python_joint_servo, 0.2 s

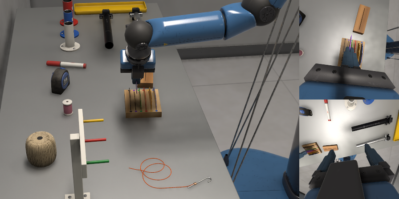R joints -4 33 82 0 -115 4, 611 -182 273, 0 0 -100, 0 -100 0, 94. L joints 6 19 67 29 -89 83, 544 158 96, 1 -49 -87, -100 -1 -1, 0. Torso joints 818. Camera 603 1409 854, -7 -83 -55, -100 6 2
right.servo_j([-0.063, 0.575, 1.425, 0.000, -2.000, 0.063])
right.gripper.move(0.094)
left.servo_j([0.113, 0.326, 1.172, 0.513, -1.554, 1.442])
left.gripper.move(0.000)
torso.move(0.818)

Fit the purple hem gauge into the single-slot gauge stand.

left.servo_j([0.025, 0.295, 1.233, 0.522, -1.556, 1.513])
